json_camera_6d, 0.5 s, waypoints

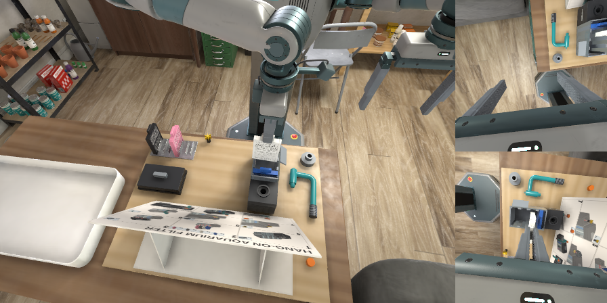R 103 -40 589, 4 56 82, -21 81 -54, 7. L 397 -109 554, 5 56 82, -99 -10 13, 128. Base. Camera 696, -5 -57 -82
{"right": {"position": [0.103, -0.040, 0.589], "rotation": [0.976, 0.152, -0.155, -0.213, 0.811, -0.545], "gripper": 0.007}, "left": {"position": [0.397, -0.109, 0.554], "rotation": [-0.159, 0.819, -0.551, -0.986, -0.105, 0.128], "gripper": 0.128}, "base": [0.000, 0.000, 0.000]}

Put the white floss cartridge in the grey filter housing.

{"right": {"position": [0.111, -0.005, 0.634], "rotation": [0.984, 0.115, -0.140, -0.173, 0.818, -0.548], "gripper": 0.000}, "left": {"position": [0.396, -0.109, 0.554], "rotation": [-0.159, 0.819, -0.551, -0.986, -0.104, 0.129], "gripper": 0.128}, "base": [0.000, 0.000, 0.000]}
